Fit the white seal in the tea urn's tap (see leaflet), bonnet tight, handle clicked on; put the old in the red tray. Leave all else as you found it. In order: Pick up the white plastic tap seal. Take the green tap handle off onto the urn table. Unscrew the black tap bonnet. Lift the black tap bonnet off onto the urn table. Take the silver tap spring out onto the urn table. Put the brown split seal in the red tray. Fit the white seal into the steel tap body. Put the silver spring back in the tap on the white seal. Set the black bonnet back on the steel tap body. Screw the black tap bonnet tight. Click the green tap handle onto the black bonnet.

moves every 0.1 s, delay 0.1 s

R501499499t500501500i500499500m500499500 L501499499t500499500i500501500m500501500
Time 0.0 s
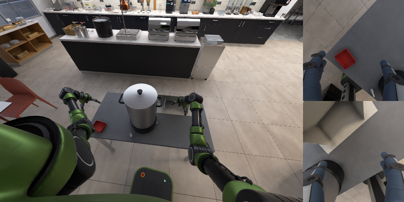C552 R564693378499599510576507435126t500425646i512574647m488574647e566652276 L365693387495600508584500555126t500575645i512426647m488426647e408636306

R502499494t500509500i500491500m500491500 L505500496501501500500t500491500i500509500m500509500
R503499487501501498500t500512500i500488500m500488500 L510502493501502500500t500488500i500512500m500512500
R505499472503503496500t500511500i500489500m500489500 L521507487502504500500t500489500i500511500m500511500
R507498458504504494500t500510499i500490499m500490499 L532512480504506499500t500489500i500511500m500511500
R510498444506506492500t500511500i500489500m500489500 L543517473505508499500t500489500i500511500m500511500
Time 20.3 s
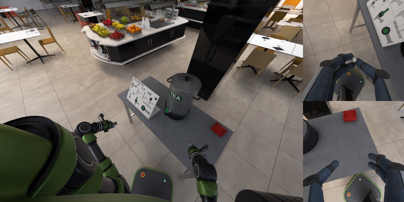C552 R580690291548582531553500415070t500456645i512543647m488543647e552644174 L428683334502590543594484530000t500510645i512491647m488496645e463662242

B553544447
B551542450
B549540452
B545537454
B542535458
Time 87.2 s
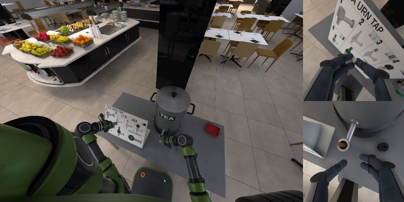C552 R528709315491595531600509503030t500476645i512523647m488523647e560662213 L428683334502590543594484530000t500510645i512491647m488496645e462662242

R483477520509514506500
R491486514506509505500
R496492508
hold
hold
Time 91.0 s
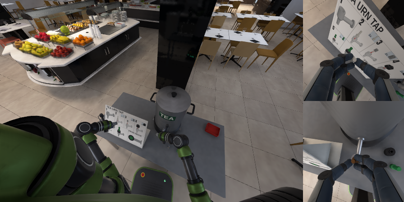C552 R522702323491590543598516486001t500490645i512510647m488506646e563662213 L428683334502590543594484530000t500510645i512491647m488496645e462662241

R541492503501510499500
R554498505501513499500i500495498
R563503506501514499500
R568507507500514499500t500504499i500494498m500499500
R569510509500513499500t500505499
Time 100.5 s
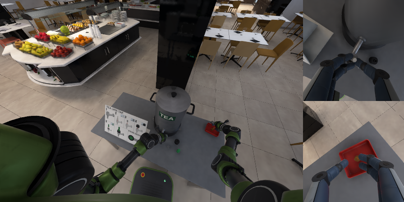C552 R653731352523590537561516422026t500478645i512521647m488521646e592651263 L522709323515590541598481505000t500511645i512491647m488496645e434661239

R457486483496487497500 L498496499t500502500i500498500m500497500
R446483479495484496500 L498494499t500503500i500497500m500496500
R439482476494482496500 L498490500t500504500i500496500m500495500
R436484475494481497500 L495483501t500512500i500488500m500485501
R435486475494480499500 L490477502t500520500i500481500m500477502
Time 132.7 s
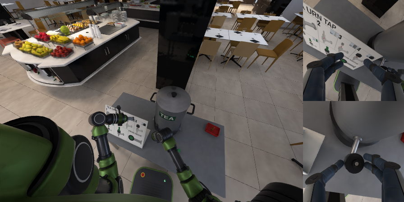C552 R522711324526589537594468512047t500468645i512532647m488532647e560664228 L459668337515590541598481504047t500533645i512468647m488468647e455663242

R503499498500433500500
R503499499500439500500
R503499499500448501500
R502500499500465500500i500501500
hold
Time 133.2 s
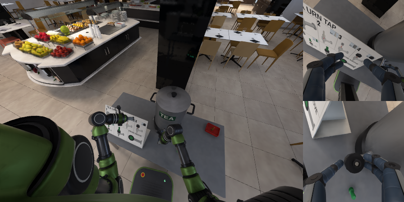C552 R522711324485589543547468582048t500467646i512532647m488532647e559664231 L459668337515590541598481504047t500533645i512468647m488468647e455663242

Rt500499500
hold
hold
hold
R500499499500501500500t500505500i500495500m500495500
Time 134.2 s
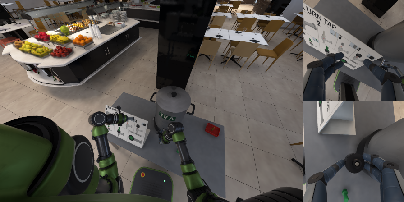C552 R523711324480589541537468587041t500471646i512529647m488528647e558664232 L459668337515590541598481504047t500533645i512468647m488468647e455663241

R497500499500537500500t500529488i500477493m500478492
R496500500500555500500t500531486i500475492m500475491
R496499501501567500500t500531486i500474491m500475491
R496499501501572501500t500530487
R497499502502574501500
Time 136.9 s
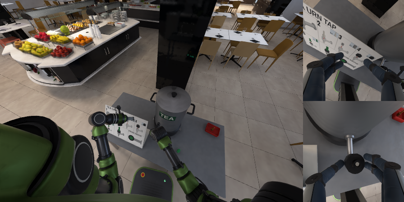C552 R522711325539589525591467474046t500469644i512532647m488532647e558664231 L459668337515590541598481504047t500533645i512468647m488468647e455663241

R503499497500432501500
R503499498500432501500
R503499498500433500500
R503499499500439500500
R503499499500447500500
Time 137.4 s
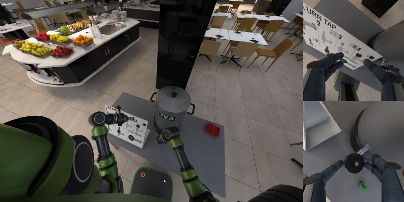C552 R522711324500589546571468562048t500467645i512532647m488532647e560664228 L459668337515590541598481504047t500533645i512468647m488468647e455663242

R502500499500465500500
hold
hold
hold
hold
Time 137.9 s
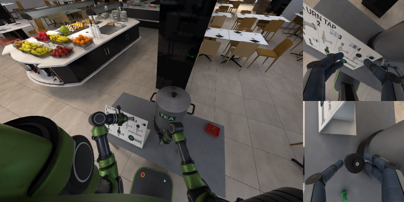C552 R523711324478589541533468589048t500467645i512532647m488532647e558664232 L459668337515590541598481504047t500533645i512468647m488468647e455663241

hold
R500499499500501500500t500505500i500495500m500494500
R500499499500502500500
R500499499500503500500t500505500i500495500
R500499499500504500500t500501500i500499500m500499500
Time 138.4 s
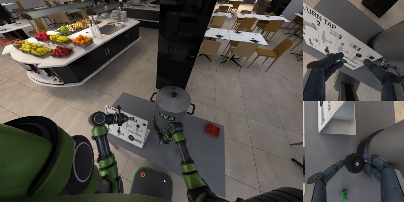C552 R523711324479589541535468588042t500470646i512530647m488529647e558664233 L459668337515590541598481504047t500533645i512468647m488468647e455663241

R499499499500510500500t500512497i500491498m500490498
R498500499500519500500t500524492i500482495m500481494
R497500499500537500500t500532486i500475492m500475491
R497500500500555500500t500530487i500476492
R496499501501567500500t500531487i500475492m500474491
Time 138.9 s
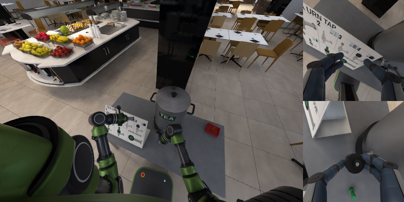C552 R522711324492589544558468575037t500473644i512528646m488527647e559664230 L459668337515590541598481504047t500533645i512468647m488468647e455663242

R496499501501572501500
R497499502502574501500
R497499503502574501500
R498499504502574501500
R499499504501572500500
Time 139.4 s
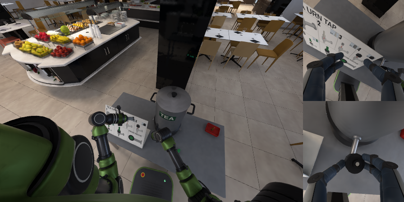C552 R522711325535589528593468486037t500473644i512527646m488527647e560664229 L459668337515590541598481504047t500533645i512468647m488468647e455663242

R500499504501566500500
R500499504501557500500
R500499503502538500500
R500499501
hold
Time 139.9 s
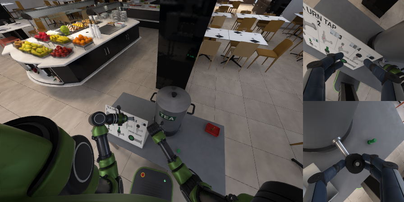C552 R522711326545589494553468421037t500474644i512528647m488527647e552663242 L459668337515590541598481504047t500533645i512468647m488468647e455663242

hold
R500499500500500500500
hold
R500499500500499500500t500515495i500486496m500486496
R500499500500498500500t500499500i500499500m500499500
R500499499500496500500t500498500i500501500m500501500
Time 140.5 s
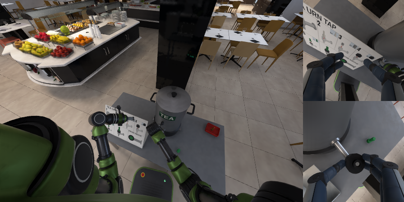C552 R522711326545589493550469420038t500473644i512528647m488527647e552663242 L459668337515590541598481504047t500533645i512468647m488468647e455663242

R500499499500492500500t500497500i500502500m500502500
R500499498500484500500t500497500i500503500m500503500
R500500497500474500500
R500500496500460500500t500499500
R501500495500447500500m500501500
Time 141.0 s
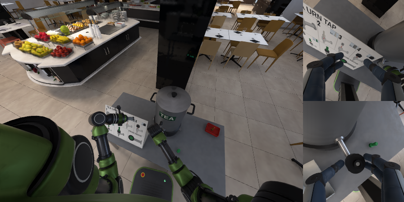C552 R522711325546589503566468432046t500469644i512532647m488531647e553663240 L459668337515590541598481504047t500533645i512468647m488468647e455663241

R502500494500438500500t500499501
R502499494500434500500t500498501
R502499495500433500500
R503499496500432500500
R503500497500432501500t500499500
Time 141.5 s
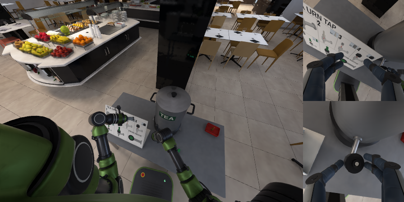C552 R522711325526589538594467511048t500467645i512532647m488532647e560664229 L459668337515590541598481504047t500533645i512468647m488468647e455663242

R503499498500432501500
R503500499500435500500
R503499499500441500500
R502499499499456500500
R501499499499475500500
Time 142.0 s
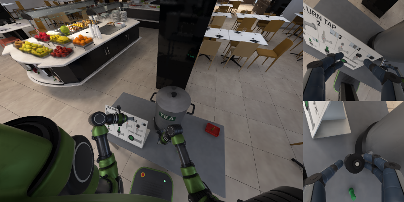C552 R522711324485589544546467582049t500466645i512532647m488532647e559664230 L459668337515590541598481504047t500533645i512468647m488468647e455663242

hold
hold
hold
hold
Rt500504500i500495500m500495500
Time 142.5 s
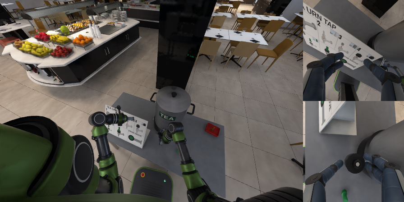C552 R522711324478589540534468589049t500466645i512532647m488532647e558664233 L459668337515590541598481504047t500533645i512468647m488468647e455663241

R500500500500501500500t500505500m500494500
R500500499500502500500t500505500i500495500
R500500499500504500500t500505500i500498500m500499500
R500499498500510500500t500506499i500495499m500495499
R499499498500519500500t500518495i500485496m500485496
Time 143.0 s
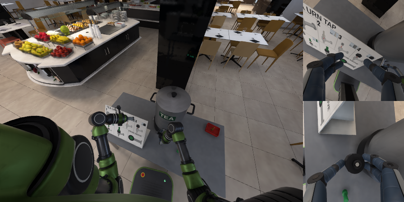C552 R522711324480589541537468588041t500471646i512529647m488529647e558664233 L459668337515590541598481504047t500533645i512468647m488468647e455663241

R498500499501538500500t500528488i500476492m500475491
R497500500501555500500t500530486i500475491m500474490
R496499500501568500500t500531486i500474491m500473490
R496499501501573500500t500530488
R496499502501574501500m500474491
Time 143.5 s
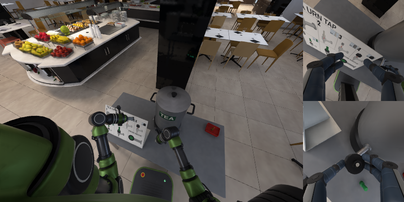C552 R522711325511589544583467545037t500473644i512527646m488527646e560664228 L459668338515590541598481504047t500533645i512468647m488468647e455663242

R497499503501574501500
R498499503502573501500
R498499504502572500500
R499499504502566500500
R499499503502557500500
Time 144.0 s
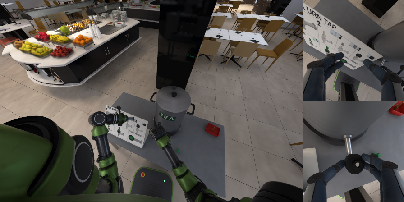C552 R522711325544589512579468448037t500473644i512527646m488527646e557664235 L459668337515590541598481504047t500533645i512468647m488468647e455663242

R500499502501538500500
hold
hold
hold
hold
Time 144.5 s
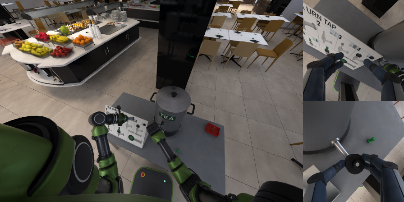C552 R522711326545589493551468420037t500473644i512527646m488527646e552663242 L459668337515590541598481504047t500533645i512468647m488468647e455663242

R499499500500499500500t500523492i500480494m500479494
R499499500500497500500t500508498i500493498m500493498
R499499499500494500500t500499500i500501500m500501500
R499499499500489500500t500498500i500502500m500502500
R499499498500479500500t500497500i500502500m500502500
R500499496500468500500t500497500i500501500m500502500
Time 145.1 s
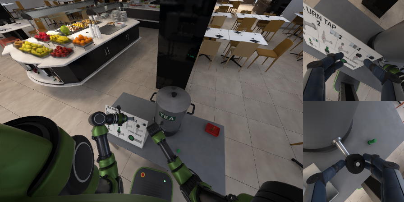C552 R522711326546589497557468424042t500471644i512531647m488530647e552663242 L459668337515590541598481504047t500533645i512468647m488468647e455663242

R501499495500453500500t500498500
R501499494500442500500
R502500494500435500500i500501500m500501500
R502500495500433500500t500499501
R503500496500432500500t500498501
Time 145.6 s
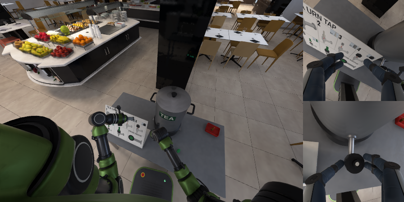C552 R522711325536589529593468483046t500469644i512532647m488532647e558664231 L459668337515590541598481504047t500533645i512468647m488468647e455663242

R503499497500432501500
R503499498500432501500
R503499498500433501500
R503499499500439500500
R503499499500448500500
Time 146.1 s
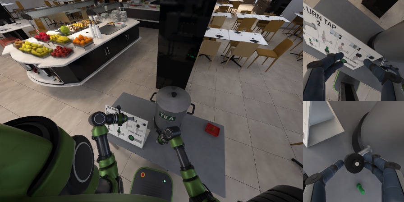C552 R522711324496589546565468569048t500467645i512532647m488532647e560664227 L459668337515590541598481504047t500533645i512468647m488468647e455663242

R502499499499465500500
hold
hold
hold
hold
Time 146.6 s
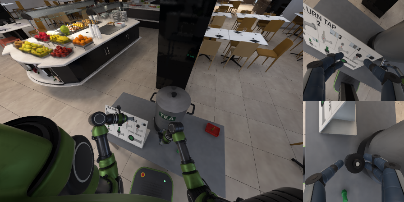C552 R522711324478589540533469589048t500467645i512532647m488532647e558664233 L459668337515590541598481504047t500533645i512468647m488468647e455663241

hold
R500500500501501500500t500505501i500495500m500494500
R500500500501502500500
R500500499500503500500t500505500i500495500
R500499499500504500500t500501500i500499500m500499500
R499499498500510500500t500513496i500491498m500491498
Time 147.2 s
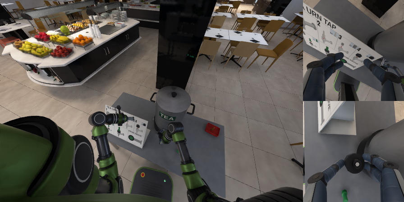C552 R522711324479589541535468588042t500470646i512529647m488529647e558664233 L459668337515590541598481504047t500533645i512468647m488468647e455663241

R499500499500519500500t500524491i500482494m500481494
R497500499500537500500t500533485i500475491m500474490
R497499500501555500500t500531487
R496499500501568500500i500475492m500474491
R496499501501573500500
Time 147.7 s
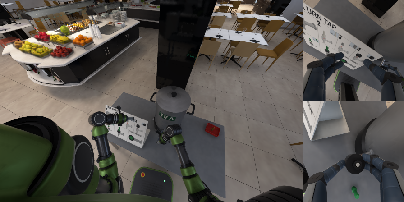C552 R522711324496589545565468569037t500473644i512527646m488527646e559664229 L459668337515590541598481504047t500533645i512468647m488468647e455663242

R497499502501574501500
R497499503501574501500
R498499503502573500500
R499499504502572500500
R499499504502566500500
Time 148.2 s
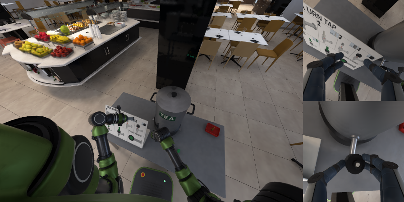C552 R522712325538589524592468476037t500473644i512527646m488527647e558664232 L459668337515590541598481504047t500533645i512468647m488468647e455663241

R500499503502557500500
R500499502501538500500
hold
hold
hold
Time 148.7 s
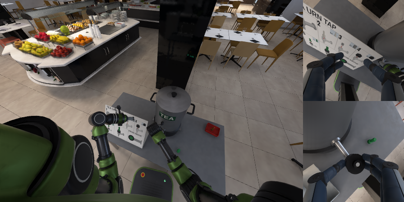C552 R522712326545589494552469420037t500473644i512528646m488528647e552663242 L459668337515590541598481504047t500533645i512468647m488468647e455663242

hold
R499499499500499500500t500523492i500481494m500480494
R499499499500497500500t500508498i500493499m500493499
R499499499500494500500t500499500i500501500m500501500
R499499499500489500500t500498500i500502500m500502500
R500499498500479500500t500497500i500502500m500502500
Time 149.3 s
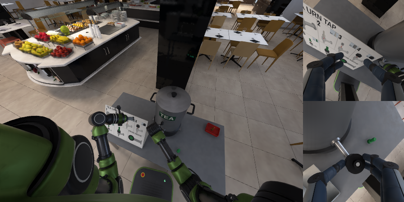C552 R522712326545589495553469421040t500473645i512529647m488529647e552663242 L459668337515590541598481504047t500533645i512468647m488468647e455663242

R500499496500468500500t500497500i500502500m500502500
R501499495500454500500
R501500494500443500500
R502500494500436500500t500499500
R502500495500433500500t500498501
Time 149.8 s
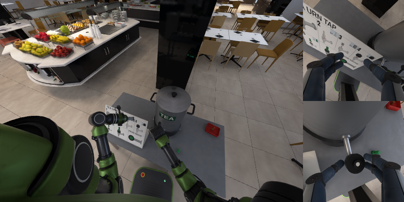C552 R522711325542589517584468457046t500469645i512532647m488532647e557664234 L459668337515590541598481504047t500533645i512468647m488468647e455663241

R503499496500432500500
R503499497500432500500
R503499498500431500500
R503499499500432501500
R503499499500438501500
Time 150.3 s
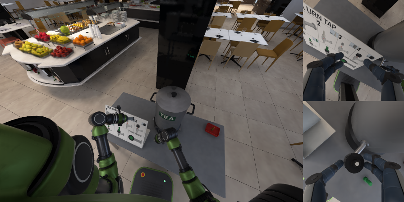C552 R522712324510589545582467547048t500467645i512532647m488532647e560664227 L459668337515590541598481504047t500533645i512468647m488468647e455663242

R503499499500448500500
R502500499500466500500
Rt500499500
R500500499499494500500
hold
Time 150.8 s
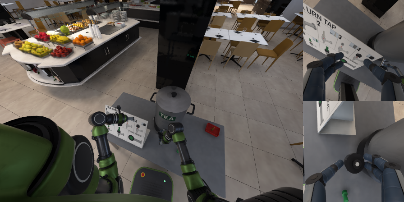C552 R523712324479589541535468588048t500467645i512532647m488532647e558664232 L459668337515590541598481504047t500533645i512468647m488468647e455663241

R500499499
hold
R500499499500501499500t500505500i500495500m500494500
R500499499500502500500
R500499499501502500500t500505500i500495500
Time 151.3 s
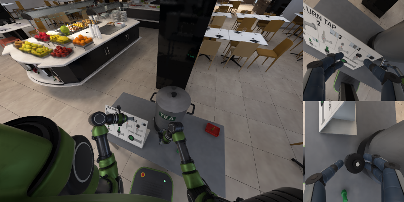C552 R522711324479589540534468589045t500468646i512531647m488530647e558664233 L459668337515590541598481504047t500533645i512468647m488468647e455663242

R500500499501503500500t500501500i500498500
R499500499500507500500t500512497i500491498m500490497
R499500498500513500500t500523492i500482495m500481494
R498500499500528500500t500532486i500475491m500474490
R497499499500547500500t500530487
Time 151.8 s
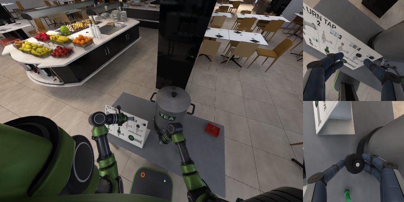C552 R522712324483589542543468584038t500472645i512528647m488527647e558664232 L459668337515590541598481504047t500533645i512468647m488468647e455663241

R496499500501562500500t500530487i500475491m500473490
R496499501501570500500
R496499501501573501500t500530488
R497499502501574501500
R497499503502574501500
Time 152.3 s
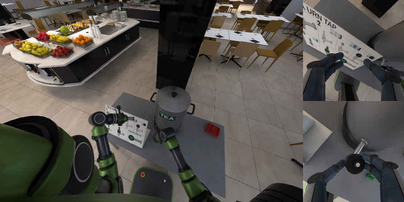C552 R522712325524589538593468517037t500473644i512527646m488527647e560664228 L459668338515590541598481504047t500533645i512468647m488468647e455663242

R498499504502574500500
R499499504502570500500
R499499504502563500500
R500499503501547500500
R500498501501528500500
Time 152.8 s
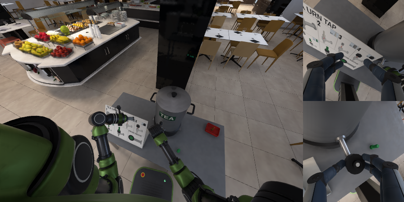C552 R522712326545589500563468429037t500473644i512527646m488527646e554663239 L459668337515590541598481504047t500533645i512468647m488468647e455663242

hold
R499498500
hold
hold
R499499500500498500500t500522492i500481494m500479493
R499499499500497500500t500508498i500493499m500493499
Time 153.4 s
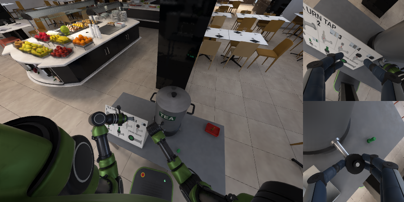C552 R522712326545589493550469419037t500473644i512527646m488527646e552663242 L459668337515590541598481504047t500533645i512468647m488468647e455663242

R499499499500494500500t500499500i500501500m500501500
R499499499500489500500t500498500i500502500m500502500
R499499498500479500500t500497500i500502500m500503500
R500499496500468500500t500497500i500501500
R501499495500453500500i500501500
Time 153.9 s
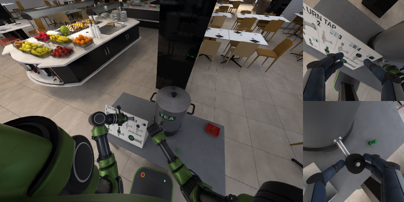C552 R522712326545589499560469426043t500471644i512531647m488531647e553663240 L459668337515590541598481504047t500533645i512468647m488468647e455663241

R501500494500442500500t500499500
R502500495500435500500m500501500
R502499495500433500500t500499501
R503499496500432500500t500498501
R503499497500432500500
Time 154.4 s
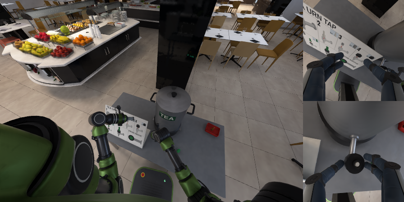C552 R522712325533589532594468493046t500468644i512532647m488532647e560664229 L459668337515590541598481504047t500533645i512468647m488468647e455663242

R503500498500432500500
R503499498500433501500
R503499499500439501500
R503499499500448500500
R502499499500465500500
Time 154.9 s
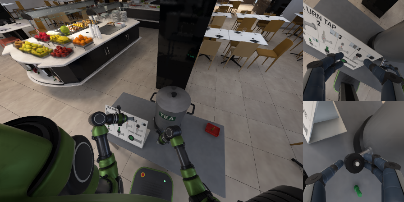C552 R522712324491589545559468574048t500467645i512532647m488532647e559664229 L459668337515590541598481504047t500533645i512468647m488468647e455663242

hold
hold
hold
hold
hold
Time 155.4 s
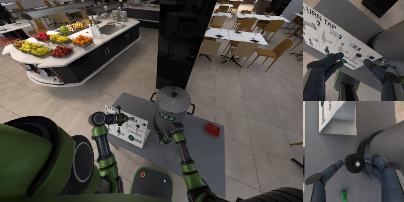C552 R522711324478589541533468589048t500467645i512532647m488532647e558664233 L459668337515590541598481504047t500533645i512468647m488468647e455663241

R500500500500501499500t500505500i500495500m500494500
R500500500500502499500
R500500499500503500500i500495500
R500499499500504500500t500499500i500499500
R499499498500510500500t500512497i500491498m500491498
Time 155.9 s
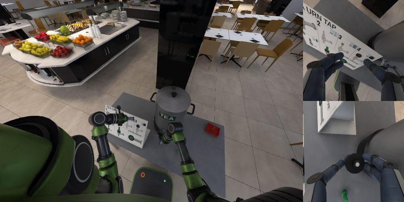C552 R522712324480589541535468588042t500469645i512529647m488528647e558664233 L459668337515590541598481504047t500533645i512468647m488468647e455663241

R498500499500519500500t500524492i500482495m500481494
R497500499500537500500t500532486i500475491m500474490
R497500499501555500500t500530487
R496499500501567500500t500530488i500475492m500474491
R496499501501572501500
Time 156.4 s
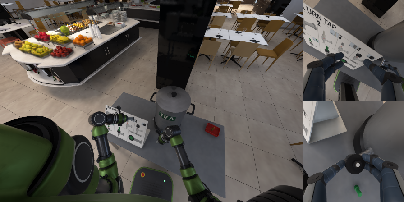C552 R522712324501589545571467562037t500473644i512527646m488527647e559664229 L459668337515590541598481504047t500533645i512468647m488468647e455663242

R497499502501574501500
R497499503502574501500
R498499503502574501500
R498499504502572500500
R499499504501566500500
